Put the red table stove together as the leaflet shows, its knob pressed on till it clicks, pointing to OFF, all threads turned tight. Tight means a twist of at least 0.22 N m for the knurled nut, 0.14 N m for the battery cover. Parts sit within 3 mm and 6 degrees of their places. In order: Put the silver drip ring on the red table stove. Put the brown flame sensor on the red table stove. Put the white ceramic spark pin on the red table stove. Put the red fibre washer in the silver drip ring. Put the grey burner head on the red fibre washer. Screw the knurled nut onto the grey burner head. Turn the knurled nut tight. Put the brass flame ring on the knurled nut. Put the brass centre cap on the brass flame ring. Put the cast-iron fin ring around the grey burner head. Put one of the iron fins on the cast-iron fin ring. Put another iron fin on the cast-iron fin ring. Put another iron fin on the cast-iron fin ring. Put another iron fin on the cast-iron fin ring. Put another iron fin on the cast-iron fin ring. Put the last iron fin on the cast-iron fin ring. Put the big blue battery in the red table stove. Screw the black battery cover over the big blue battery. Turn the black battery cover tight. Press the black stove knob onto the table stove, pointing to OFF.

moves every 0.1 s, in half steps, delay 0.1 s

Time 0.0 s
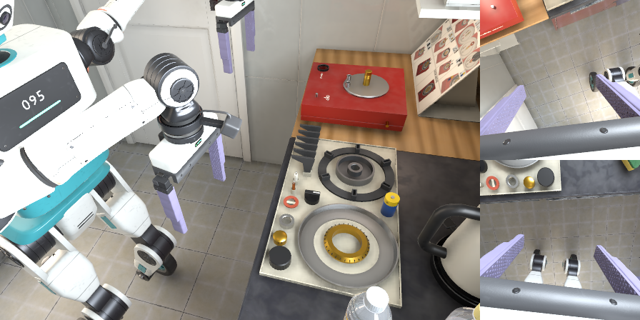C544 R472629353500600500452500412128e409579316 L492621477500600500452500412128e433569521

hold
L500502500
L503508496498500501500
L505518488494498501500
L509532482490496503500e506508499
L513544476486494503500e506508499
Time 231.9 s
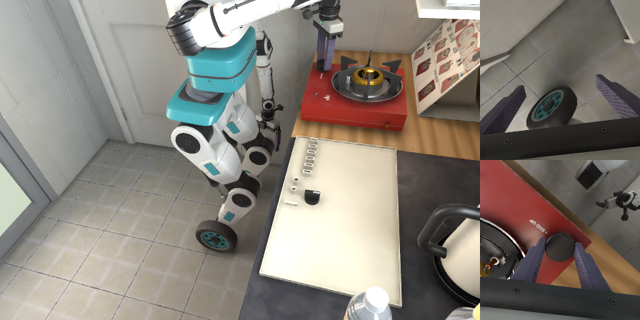C544 R566662533500600500494500600050e535571468 L514810594496600495570499428128e509667596

R502504499500604500500
R502504499500606500500e501502502
R502504499500606500500e502506499
R502504499500604500500
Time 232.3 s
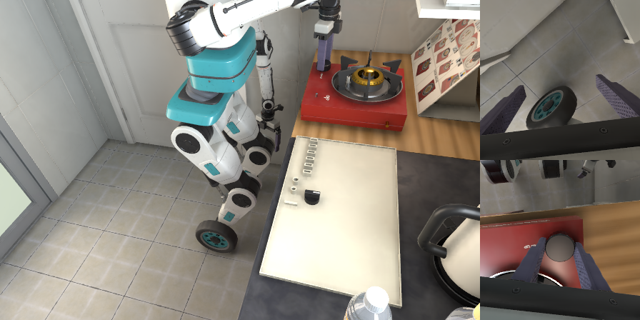C544 R566662533500600500560500580050e535571468 L514810594496600495570499428128e510667596

R500504500500604500500e503506501
R502504499500606500500
R502504499500598500510e500502504
R502504499498560501500
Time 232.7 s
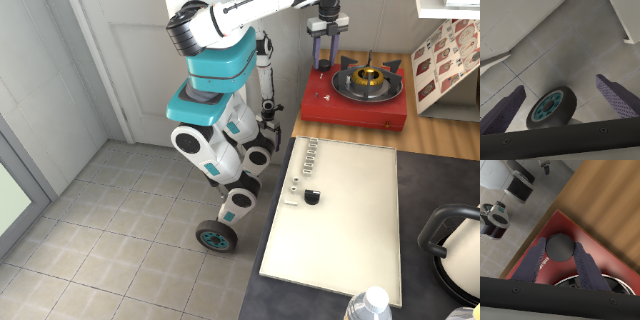C544 R566662533500600500600500505050e535571468 L514810593496600495570499428128e510667597

hold
R500504500500504500500
hold
hold
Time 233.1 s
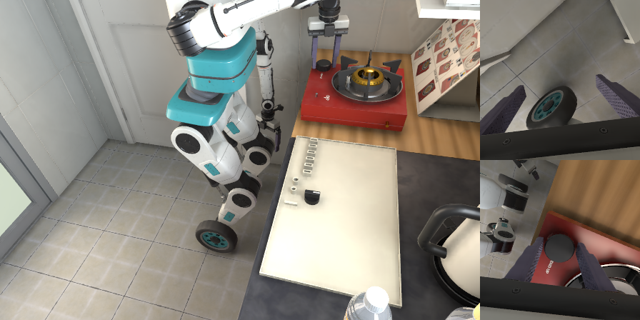C544 R566663533500600500600500496060e535572468 L514810594496600495570499428128e511667597

hold
R500500500500454500500
R500498500500410500500
R500500500500396500500
R501500502500396500500
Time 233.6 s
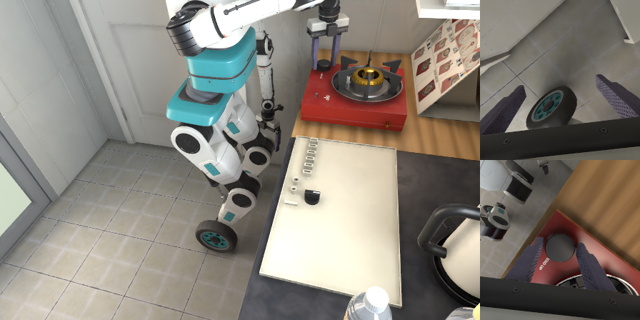C544 R566663533500600500596500529060e535573467 L514810594496600495570499428128e511667597

R500500500500396500500
R502500499500394500500
R500500500500394500500
R500500500500396500500
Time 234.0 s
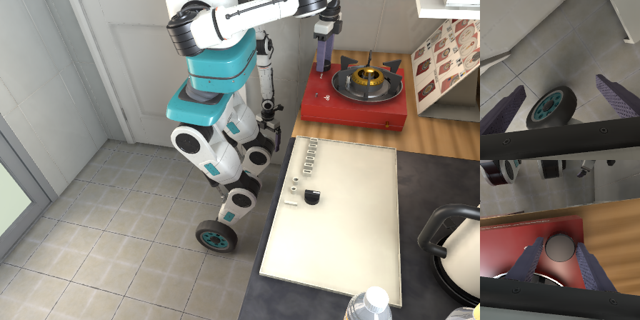C544 R566663533500600500544500590060e536577466 L514810594496600495570499428128e511667597

R500500500500396500500
R500500500500396500500
R500500500500396500500
R498500501500396500500
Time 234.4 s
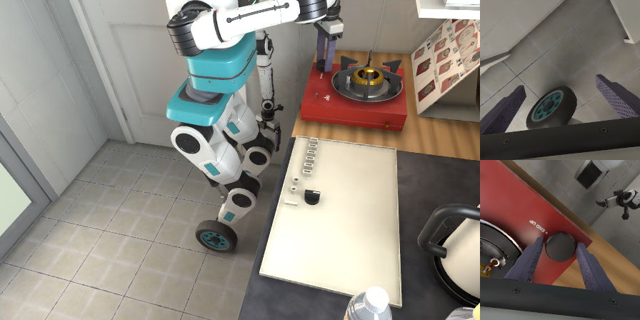C544 R566662533500600500457500590060e537581465 L514810594496600495570499428128e511667597

R500498500500396500500
R500500500500394500500
R502500499500394500500
R500500500500396500500
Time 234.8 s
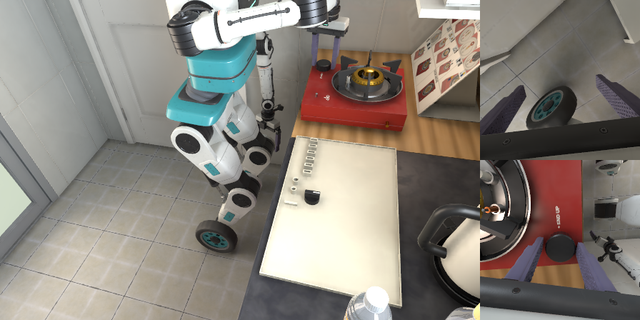C544 R566662533500600500408500540060e537583464 L514810594496600495570499428128e511667597

R500500500500396500500
R500500500500396500500
R500500500500396500500
R500500500500396500500
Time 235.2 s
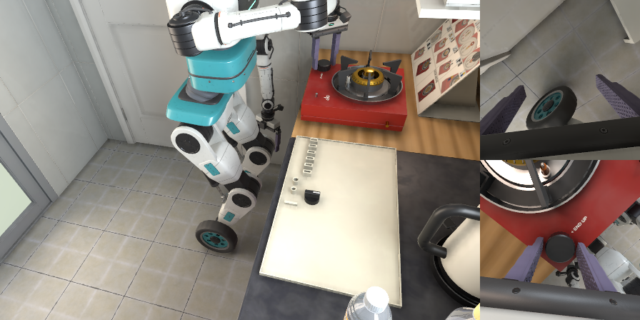C544 R566662533500600500412500452060e538586463 L514810594496600495570499428128e511667597

R500500500498396501500
R500500500498394501500
R501500502500394500500
R500500500500396500500
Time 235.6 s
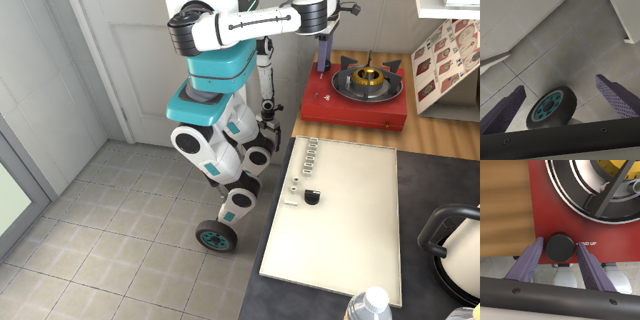C544 R566662533500600500464500407060e538587464 L514810594496600495570499428128e511667597

R500498500500396500500
R500498500500396500500
R500500500500396500500
R500500500498402501500
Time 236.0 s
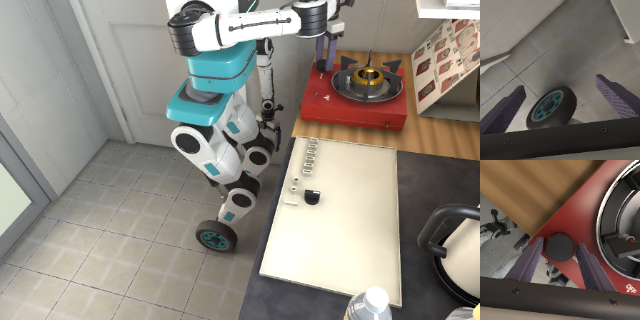C544 R566662533500600500552500414060e538589463 L514810594496600495570499428128e511667597

R500500500498440501500
R500500500500480500500
hold
R500500500500500500460
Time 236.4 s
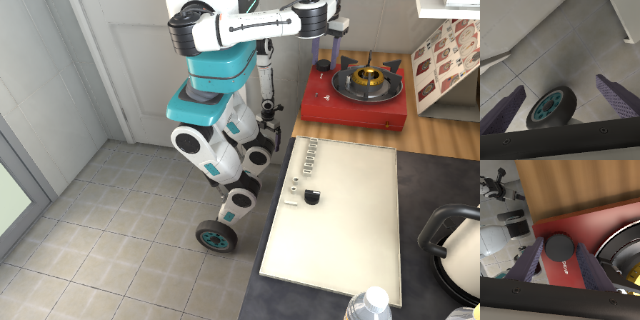C544 R566662533500600500579500439060e538589463 L514810594496600495570499428128e511667597

R500500500500502500460
R500500500500502500460
R500500500500500500460
R502500499500508500490
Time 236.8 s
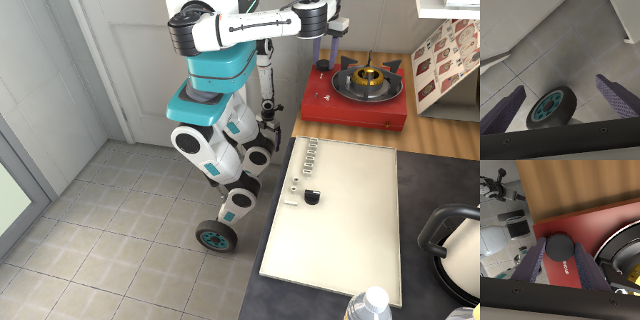C544 R566662533500600500579500439051e538589463 L514810594496600495570499428128e511667597

R502500499500546500490
R502500499500586500490
R502500499499602498500
R502500499499606498500
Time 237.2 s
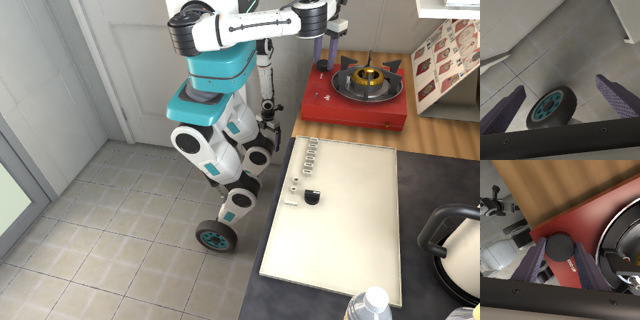C544 R566662533500600500545500411051e538588463 L514810594496600495570499428128e511667597

R502500499500606500500
R502500499500606500500
R502500499499606498500
R502500499500606500500e499486503
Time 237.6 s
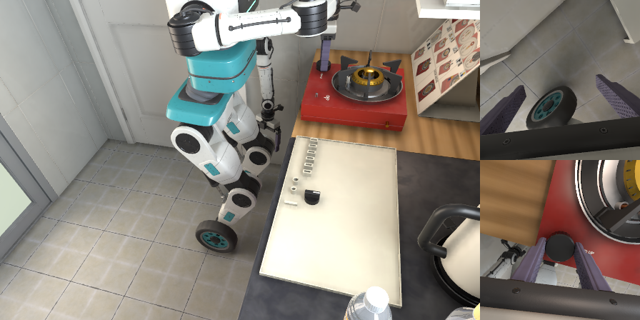C544 R566662533500600500466500406051e538587463 L514810594496600495570499428128e511667597

R502500499500606500500
R502500499500606500500
R502500499500606500500
R502500499498606501500
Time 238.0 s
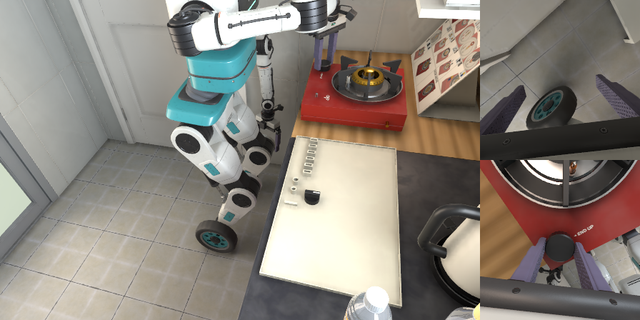C544 R566662533500600501408500461051e538585464 L514810594496600495570499428128e511667597

R502500499498606501500
R502500499500606500500
R502500499500606500500
R502500499500606500500
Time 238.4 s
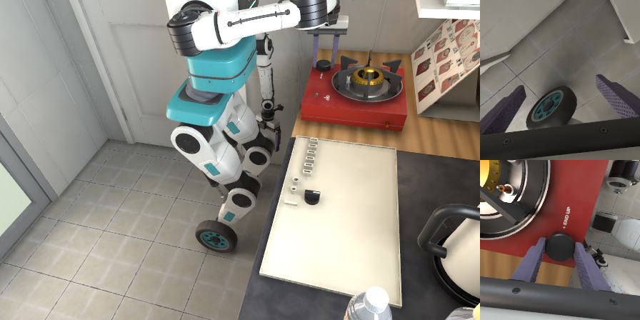C544 R566662533500600500405500531051e537583464 L514810594496600495570499428128e511667597

R502500499500606500500
R502500499500606500500
R502500499500606500500
R502500499500606500500
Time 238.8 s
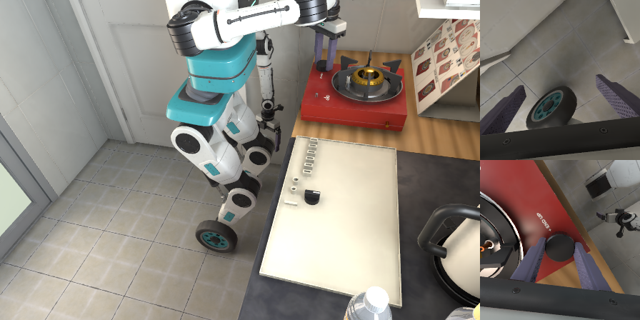C544 R566662533500600500457500590051e537581465 L514810594496600495570499428128e511667597

R502500499500606500500
R502500499500606500500
R502500499500606500500
R502500499500606500500
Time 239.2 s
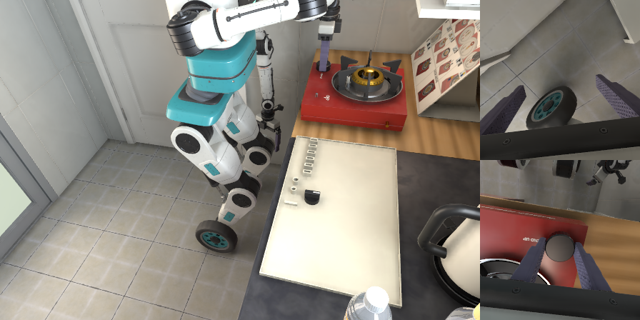C544 R566662533500600500537500593051e537579466 L514810594496600495570499428128e511667597

R502500499500606500500
R502500499500606500500e495478509
R502500499500606500500
R502500499500598500510
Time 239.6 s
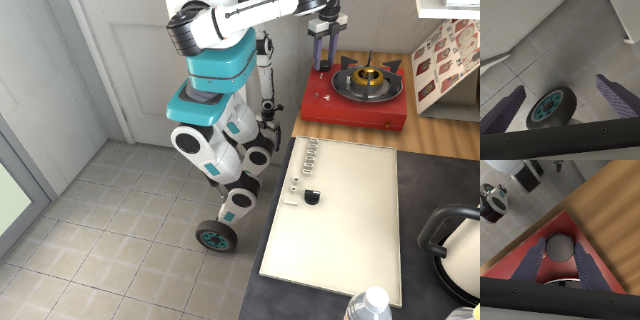C544 R566663533500600500593500536051e536575467 L515810594496600495569499428128e511667597

R502500499500560500509
hold
hold
R500500500500500500500
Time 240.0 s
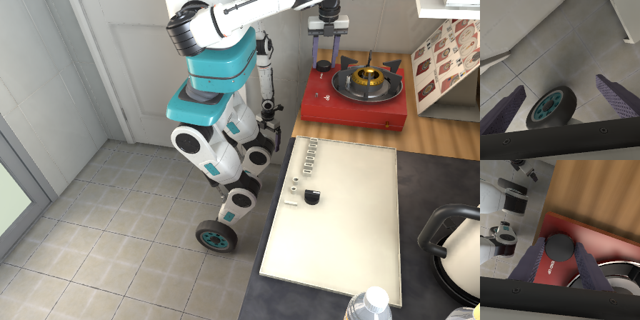C544 R566663533500600500599500490061e535572468 L514810594496600495570499428128e510667597

hold
hold
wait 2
R498502501500458500500
R498502501500416500500
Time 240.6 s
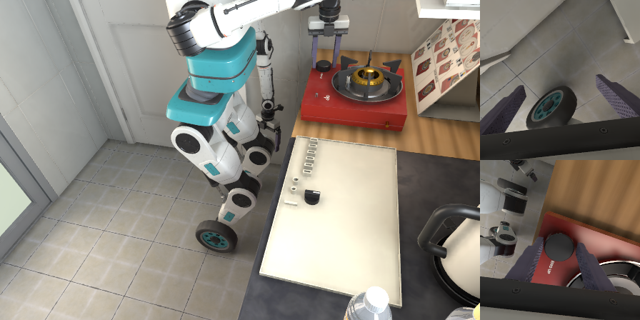C544 R566663533500600500600500494060e535572468 L514810594496600495570499428128e510667597

R500500500500402500500
R500500500500402500500
R502500499500404500500
R500500500500404500500
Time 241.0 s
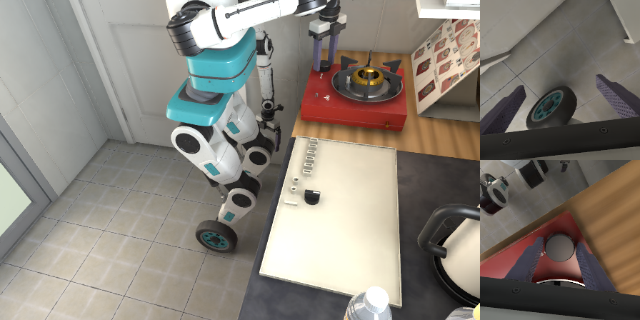C544 R566663533500600500577500564060e536576467 L514810594496600495570499428128e510667597

R500500500500402500500
R500500500500402500500
R502500499500404500500
R500500500500404500500
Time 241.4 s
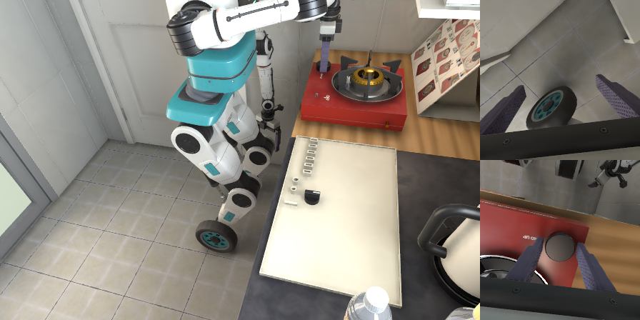C544 R566663533500600500513500599060e537579466 L514810594496600495570499428128e510667597

R500500500500402500500
R500500500500408500500
R500500500500444500500
hold
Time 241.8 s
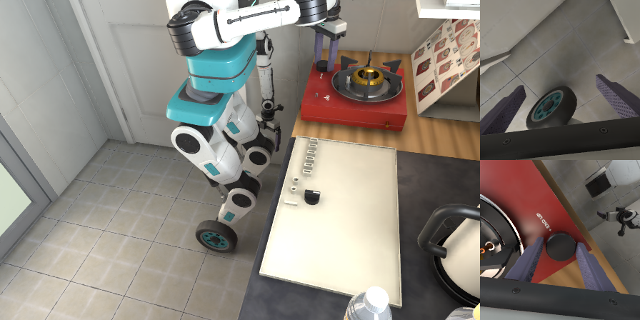C544 R566663533500600500447500585060e537582465 L514810594496600495570499428128e510667597

hold
R500500500500500500460
R500500500500500500460
R500500500500500500460
hold
R500500500500500500460
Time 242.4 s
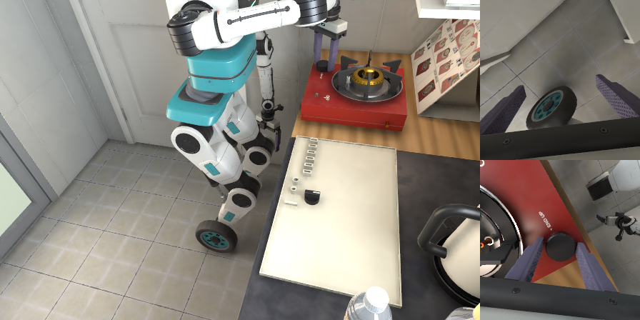C544 R566663533500600500444500583051e537582465 L514810594496600495570499428128e510667597

R502500499500500500490
R502500499500508500490
R502500499500546500490
R502500499500586500500
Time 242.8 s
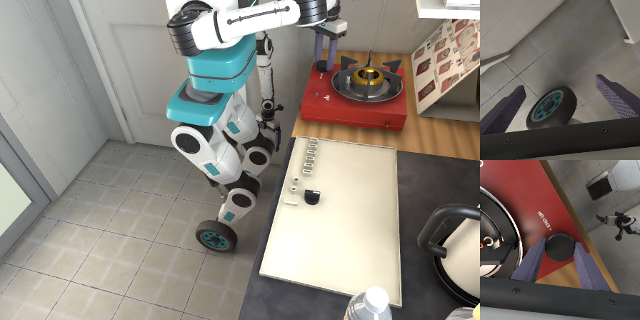C544 R566663533500600500446500584051e537582465 L514810594496600495570499428128e510667597

R500500500500602500500
R500500500500604500500
R500500500499604498500
R500500500499600498500
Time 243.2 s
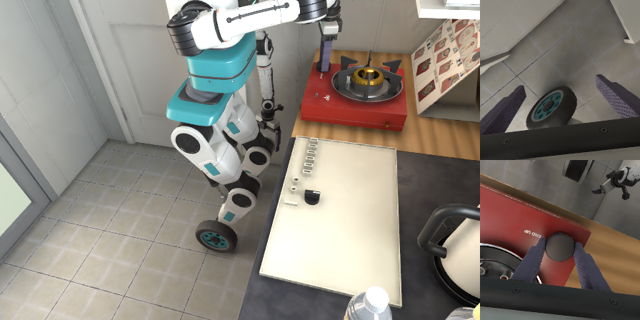C544 R566663533500600500525500597051e537579466 L514810594496600495570499428128e510667597

R500500500500578500500
R500500500500554500500
R500500500500542500500
R500500500500544500500
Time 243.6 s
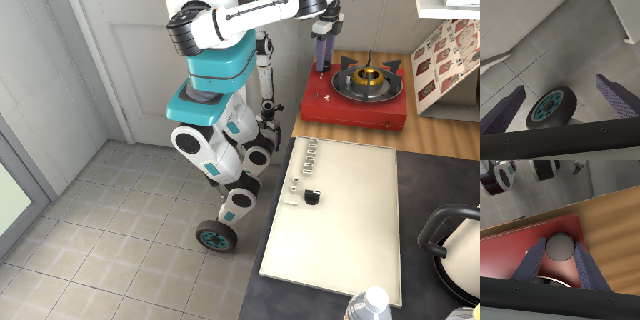C544 R566663533500600500567500574051e536578466 L514810594496600495570499428128e510667597

R502500499500546500500
R502500499502542499500
R500500500500526500500
hold
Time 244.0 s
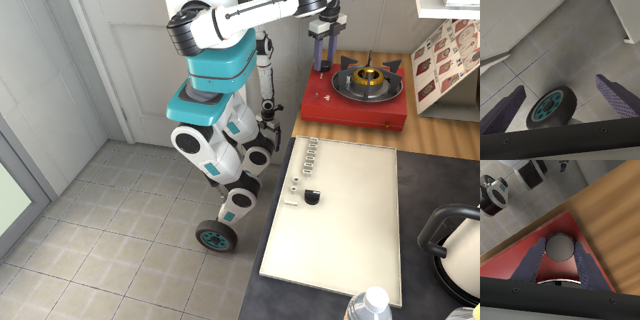C544 R566663533500600500586500551051e536576466 L514810594496600495570499428128e510667597

R501500502500504500500
hold
hold
R500500500500502500510
R500500500500502500507
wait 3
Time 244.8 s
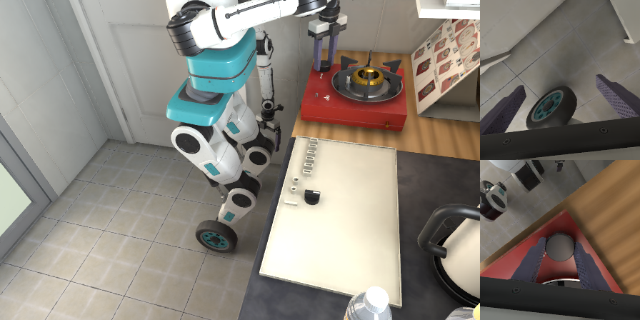C544 R566663533500600500587500548056e536576466 L514810594496600495570499428128e510667597

hold
R500500500500502500507
hold
hold
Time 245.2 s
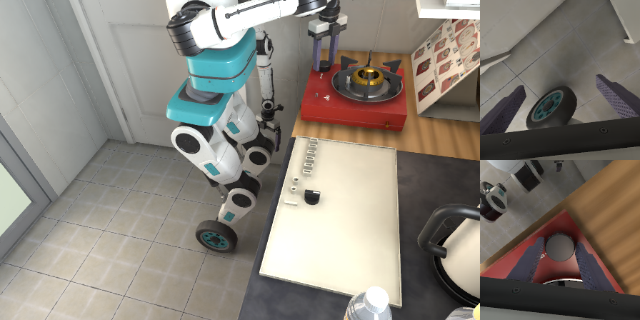C544 R566663533500600500588500547059e536576466 L514810594496600495570499428128e510667597

hold
hold
hold
R499478498
R497456490500498500460
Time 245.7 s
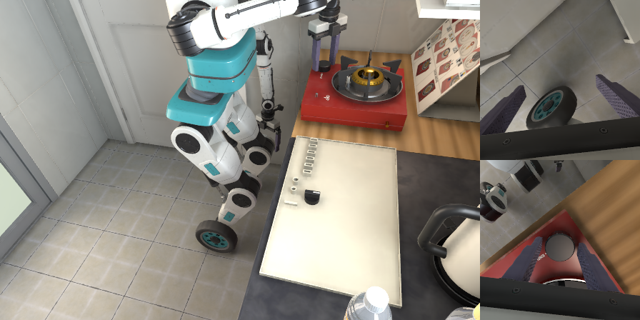C544 R566662533500600500588500547064e536576466 L514810594496600495570499428128e510667597

R491450462500492500500
R486456434498488501500
R482460413500486500500e479464417
R478466404501486502500e473468408
